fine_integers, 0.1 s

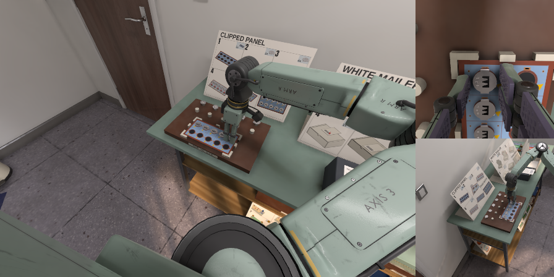R 639 85 56, 0 0 -100, -99 16 0, 31. Base. Camera 228 27 517, 60 23 -77, 35 -94 0
63894,8452,5634,-20353,23889,-11,3105,0,0,0

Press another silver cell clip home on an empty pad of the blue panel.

63817,8413,6120,-20346,23901,-5,3108,-9,0,-1
